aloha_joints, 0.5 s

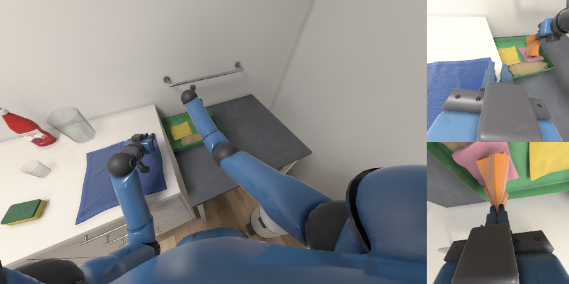R joints -20 53 53 -21 -77 -162, 797 -41 920, 57 -17 -81, 3 98 -19, 6. L joints 2 4 139 9 -81 -6, 557 197 999, 88 -13 -47, -14 -99 0, 16. Torso joints 569. Base. Head -10 52. Camera 104 -13 1488, 60 -11 -79, -17 -98 0
[0.033, 0.065, 2.427, 0.158, -1.416, -0.107, 0.17, -0.347, 0.929, 0.930, -0.373, -1.341, -2.835, 0.07, 0.569, 0.000, 0.000, 0.000, -0.176, 0.909]

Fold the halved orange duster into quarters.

[0.033, 0.065, 2.427, 0.158, -1.415, -0.107, 0.17, -0.395, 0.932, 0.839, -0.419, -1.262, -2.798, 0.07, 0.569, 0.000, 0.000, 0.000, -0.176, 0.909]
